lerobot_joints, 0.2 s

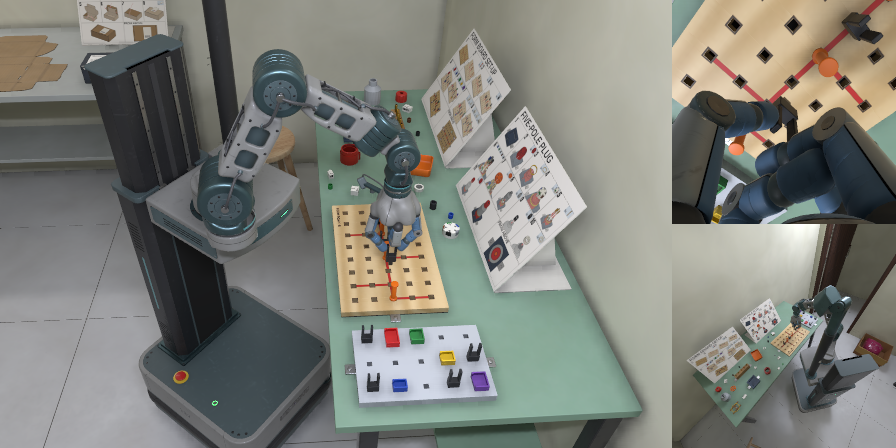R joints 35 -79 20 112 1 49 2, 460 151 119, 1 -1 -100, 76 65 0, 21, tips 0 -19 157, -15 0 129, 0 20 158, 23 0 97. Torso joints 578. Base. Camera 934 -705 1042, -45 60 -66, 80 60 1
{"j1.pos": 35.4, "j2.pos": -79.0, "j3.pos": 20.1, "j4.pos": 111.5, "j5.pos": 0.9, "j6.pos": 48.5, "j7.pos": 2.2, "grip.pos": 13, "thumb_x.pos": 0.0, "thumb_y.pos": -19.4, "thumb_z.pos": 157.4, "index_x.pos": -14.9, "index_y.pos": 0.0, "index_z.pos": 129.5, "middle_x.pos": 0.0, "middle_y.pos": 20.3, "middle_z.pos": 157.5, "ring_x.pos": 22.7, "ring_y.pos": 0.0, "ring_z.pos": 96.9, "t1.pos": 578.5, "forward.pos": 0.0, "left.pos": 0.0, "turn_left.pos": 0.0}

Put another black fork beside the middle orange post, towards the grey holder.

{"j1.pos": 36.5, "j2.pos": -81.7, "j3.pos": 24.5, "j4.pos": 111.6, "j5.pos": 0.3, "j6.pos": 43.8, "j7.pos": 4.1, "grip.pos": 4, "thumb_x.pos": 0.0, "thumb_y.pos": -16.8, "thumb_z.pos": 156.4, "index_x.pos": -17.2, "index_y.pos": 0.0, "index_z.pos": 127.0, "middle_x.pos": 0.0, "middle_y.pos": 15.6, "middle_z.pos": 155.7, "ring_x.pos": 23.4, "ring_y.pos": 0.0, "ring_z.pos": 99.0, "t1.pos": 579.6, "forward.pos": 0.0, "left.pos": 0.0, "turn_left.pos": 0.0}
